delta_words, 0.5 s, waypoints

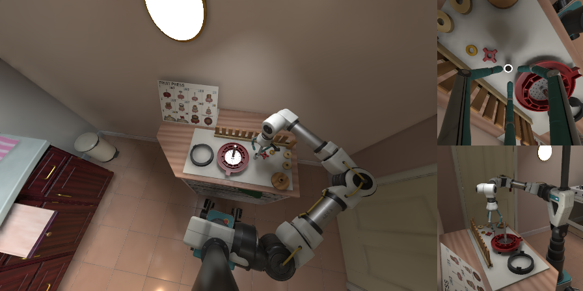R 238 830 366, 0 100 -1, -99 0 -14, 40, tips 0 -27 200, 23 14 199, -23 13 199. Base. Camera 946, 0 90 45, 100 1 0

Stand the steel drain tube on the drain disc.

R right 5 down 37 away 2 tipaway 1 ccw 1 open 1t500500500i500500500m500500500 B500500500
